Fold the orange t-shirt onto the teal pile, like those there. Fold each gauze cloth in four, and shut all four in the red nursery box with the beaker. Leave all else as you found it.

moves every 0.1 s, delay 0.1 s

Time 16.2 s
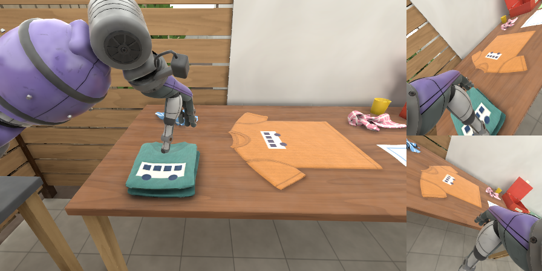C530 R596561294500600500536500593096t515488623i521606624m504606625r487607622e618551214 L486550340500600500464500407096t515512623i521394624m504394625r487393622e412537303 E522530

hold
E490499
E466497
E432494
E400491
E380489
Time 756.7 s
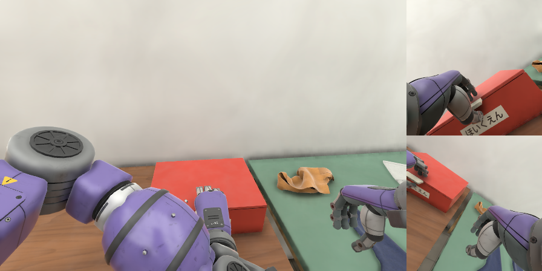C526 R569582312500600500497500600030t515524624i521569625m504569625r488570621e622531233 L505591334492574566508567426035t515479624i521427625m504433624r487426621e446540304 E509526

L501497494497500499500m500494501
L500498493497500500500m500494501e501496500
L501498493497500500500
L501497492497500500500
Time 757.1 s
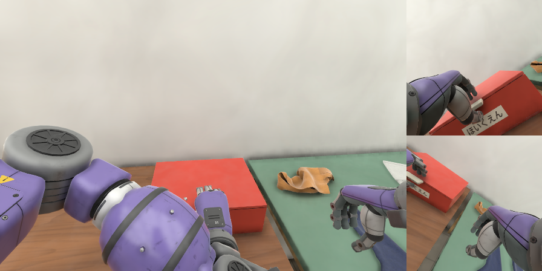C526 R569582312500600500497500600030t515524624i521569625m504569625r488570621e622531233 L505590332493576564508564424037t515479624i521426625m504429625r487426621e446539304 E509526

L501498492496500500500
L501498493496500500500
L500499495497500500500
L500499496498500499500
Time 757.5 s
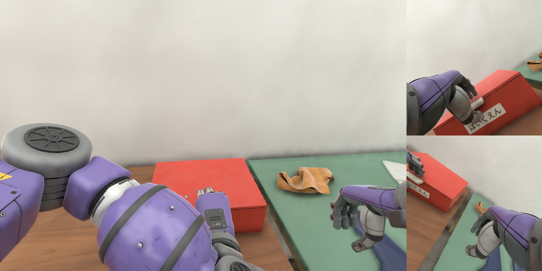C526 R569582312500600500497500600030t515524624i521569625m504569625r488570621e622531233 L506589328493580560508561421037t515479624i521426625m504427625r487426621e446538304 E509526

hold
L500500499499500500500
hold
hold
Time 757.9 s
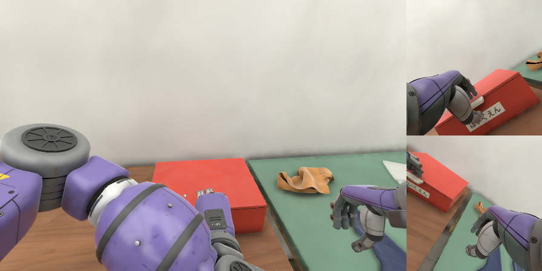C526 R569582312500600500497500600030t515524624i521569625m504569625r488570621e622531233 L506589327494581558509559420037t515479624i521426625m504427625r487426621e446538304 E509526

R500499500t500497500i500503500m500503500r500503500 L500497500498500500500t500503500i500497500m500496500r500497500
R500498500t500492500i500509500m500509500r500509500 L499494499496501499500t500509500i500492500m500491500r500491500
R499496500t500486500i500514500m500514500r500513500 L498490499493501499500t500514500i500487500m500486500r500486500
R499495500t500483500i500517500m500517500r500515500 L496488499490501499500t500517500i500484500m500483500r500483500
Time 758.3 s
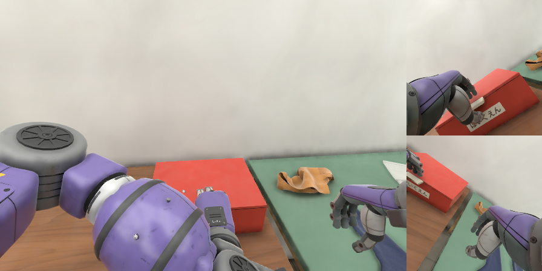C526 R569582312500600500496500600036t515521624i521572625m504572625r488573622e622531233 L505588327494583556509556418044t515482624i521423625m504423625r487423622e444537304 E509526

R499494500t500482500i500518500m500518500r500518500 L494487499489501499500t500518500i500483500m500482500r500483500e482486497
R500495500t500482500i500515500m500518500r500519500 L493487499489502499500t500518499i500482500m500482500r500486500e480485496
R500495500t500482499i500514500m500518500r500518500 L492487499489502499500t500515499i500486499m500486500r500487500
R499495500i500509499r500510500 L491489499489502500500r500491500
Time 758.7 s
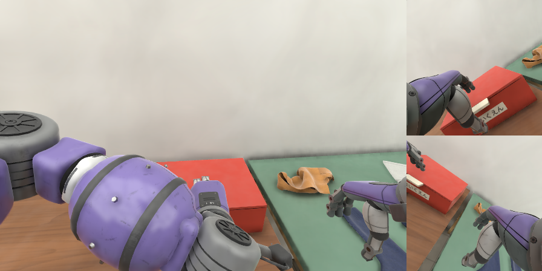C526 R569580312500600500496500600079t515500624i521594626m504594626r488594622e622530233 L503583326497590543508543410087t515504624i521402625m504402626r487402622e437532303 E509526

R499495500i500507499r500507500 L489489500490503500500
R499495500i500503499 L486490501490503500500t500501500
R500496500 L483491501491503500500
R500495500 L480490501490503500500
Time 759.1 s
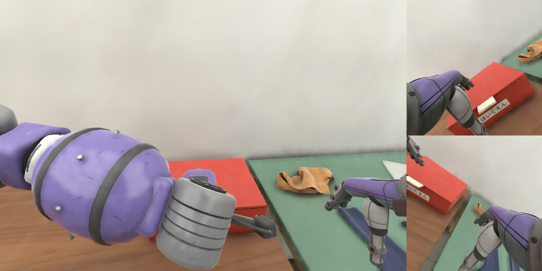C526 R568578312500600500497500600096t515488623i521602625m504606626r487607622e622529233 L499579325498596530505530405096t515512623i521394624m504394626r487393622e427529300 E509526

R500496500e500499499 L476490502490503500500e467491485
R499496501 L473491503491503500500e465493482
R499496501 L471492504491504500500e463495479
R499495501 L469492504491504500500
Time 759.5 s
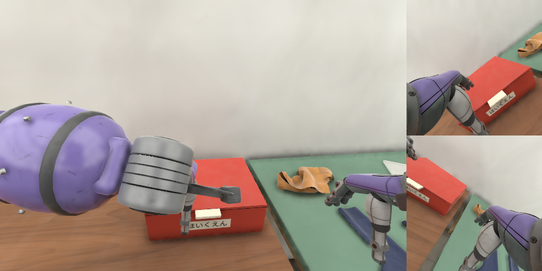C526 R568576312500600500497500600096t515488623i521605624m504606626r487607622e622528233 L489575325499599516500516401096t515512623i521394624m504394626r487393622e414525294 E509526

R500496500 L467492504492504500500
R500496500 L466492504492504500500
L472495504494504500500
R500499501 L480497503495503500500
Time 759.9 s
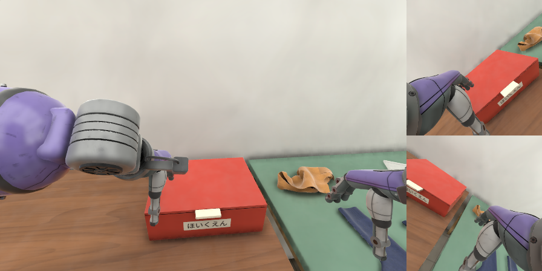C526 R568574312500600500496500600096t515488623i521605624m504606626r487607622e622528233 L476571326500600504494504400096t515512623i521394624m504394626r487393622e400525284 E509526

L489499501
hold
R500500500
hold
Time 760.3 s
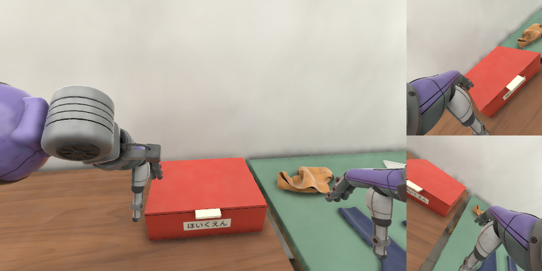C526 R568573313500600500497500600096t515488623i521605624m504606626r487607622e622528234 L470570327501600500491500400096t515512623i521394624m504394626r487393622e395526279 E509526

hold
hold
hold
R499500499
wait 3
B497500502
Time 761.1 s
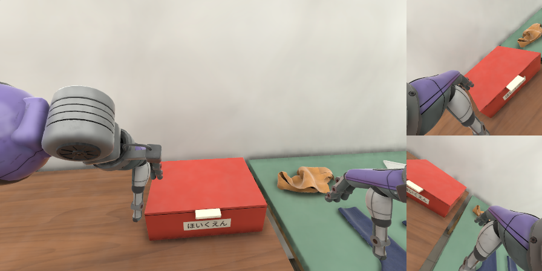C526 R568573312500600500497500600096t515488623i521605624m504606626r487607622e622528234 L470571327500600500491500400096t515512623i521394624m504394626r487393622e395526279 E509526

B489500506
B476500512
B464500519
L499498497 B453499525
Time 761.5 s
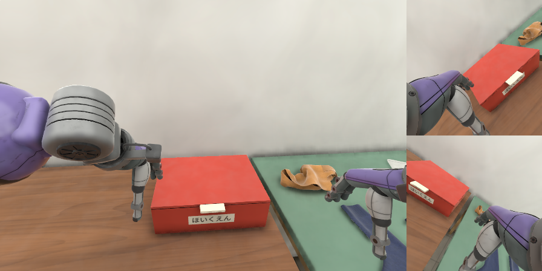C526 R568573312500600499496501600096t515488623i521605624m504606626r487607622e622527234 L470571327500600499491499400096t515512623i521394624m504394626r487393622e396526281 E509526

B443498530
B437498534
B433498536
B433498536
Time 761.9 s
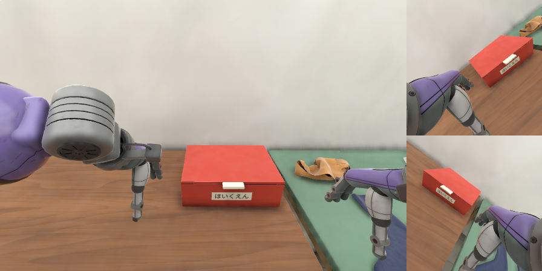C526 R568573312500600500496500600096t515488623i521605624m504606626r487607622e623528236 L470570327500600500491500400096t515512623i521394624m504394626r487393622e397526284 E509526

B434498535
B438498533
B445498530
B453499526
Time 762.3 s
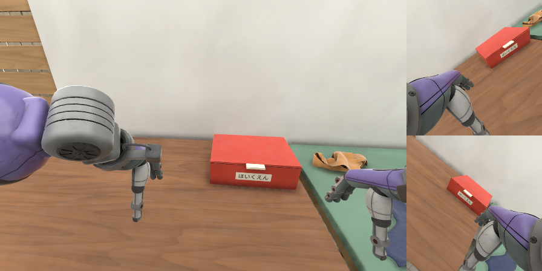C526 R568573313500600500497500600096t515488623i521605624m504606626r487607622e622528234 L470570327501600500491500400096t515512623i521394624m504394626r487393622e396526280 E509526

B464499520
B475500513
B487500507
hold
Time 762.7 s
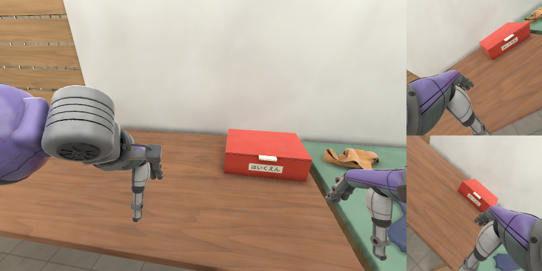C526 R568573313500600500497500600096t515488623i521605624m504606626r487607622e622528235 L470570327501600500491500400096t515512623i521394624m504394626r487393622e396526281 E509526

hold
hold
hold
hold
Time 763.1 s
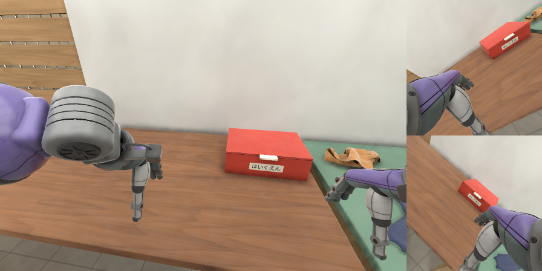C526 R568573312500600500497500600096t515488623i521605624m504606626r487607622e622528233 L470571327500600500491500400096t515512623i521394624m504394626r487393622e395526279 E509526

hold
hold
E499503
E494516
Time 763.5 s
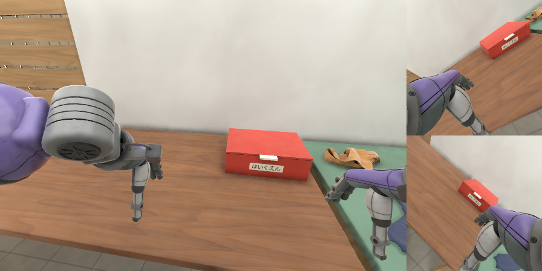C526 R568573312500600500497500600096t515488623i521605624m504606626r487607622e622528234 L470571327500600500491500400096t515512623i521394624m504394626r487393622e395526279 E509526

E489532
E487538
E490529
hold
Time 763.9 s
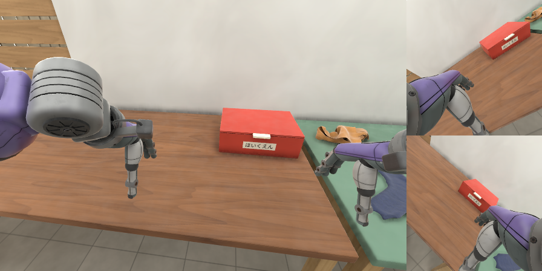C533 R564571316500600500493500600096t515488623i521605624m504606626r487607622e621525239 L466568326500600500495500400096t515512623i521394624m504394626r487393622e393524276 E506532

hold
hold
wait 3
E504499
E522495
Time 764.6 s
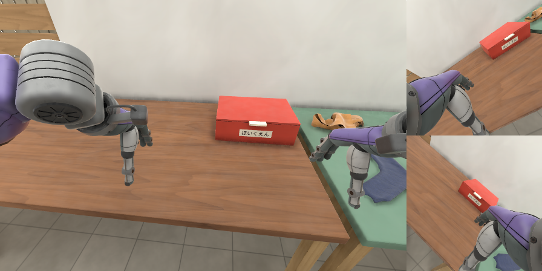C535 R563570317500600500491500600096t515488623i521605624m504606626r487607622e621524241 L465567326500600500497500400096t515512623i521394624m504394626r487393622e393523275 E506534

E553488
E588481
E617474
E635470
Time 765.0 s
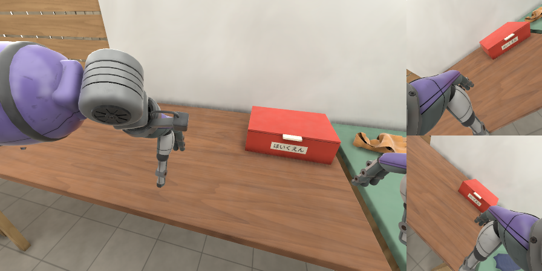C532 R582571300500600500514500599096t515488623i521605624m504606626r487607622e621525213 L488568331500600500475500403096t515512623i521394624m504394626r487393622e406524297 E519532

E635470
E619473
E590480
E553488
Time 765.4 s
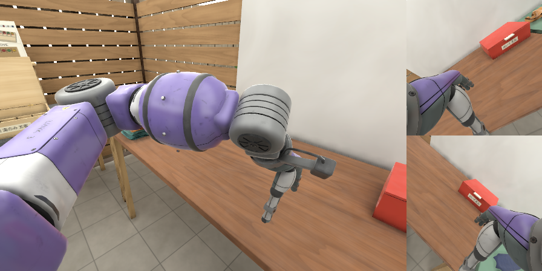C525 R608574247500600500563500578096t515488623i521605624m504606626r487607622e597528152 L544571322500600500428500431096t515512623i521394624m504394626r487393622e456527335 E550525

hold
hold
hold
hold
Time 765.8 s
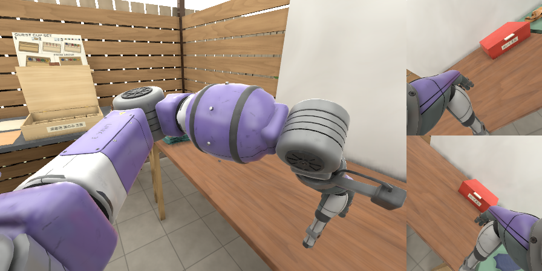C523 R609574233500600500573500569096t515488623i521605624m504606626r487607622e586529140 L556572315500600500420500440096t515512623i521394624m504394626r487393622e470527340 E557523

hold
hold
hold
hold
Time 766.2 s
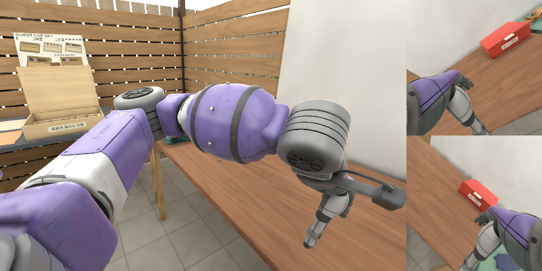C523 R609574233500600500573500569096t515488623i521605624m504606626r487607622e586529140 L556572315500600500420500441096t515512623i521394624m504394626r487393622e471527340 E557523

hold
hold
hold
hold
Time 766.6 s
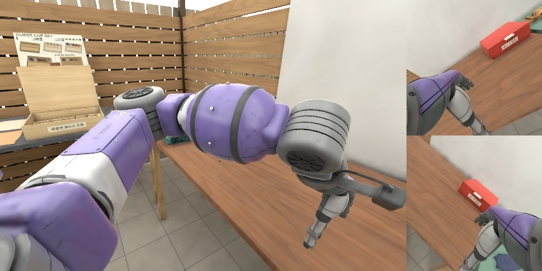C523 R609574233500600500573500569096t515488623i521605624m504606626r487607622e586529140 L556572315500600500420500441096t515512623i521394624m504394626r487393622e471527340 E557523

done
